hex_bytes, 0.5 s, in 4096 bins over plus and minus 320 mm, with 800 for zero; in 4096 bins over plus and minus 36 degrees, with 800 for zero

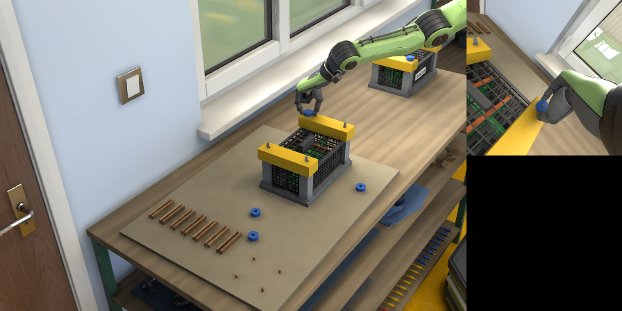R 185 867 1540, 0 100 0, -92 0 40, 13, tips 13 27 125, 17 65 126, 6 45 70, -10 41 62. Base. Camera 1037, -3 55 83, 100 6 0

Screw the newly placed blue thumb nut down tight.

800800800800800800CCF7C878A81580B874814800800800800800800800800800
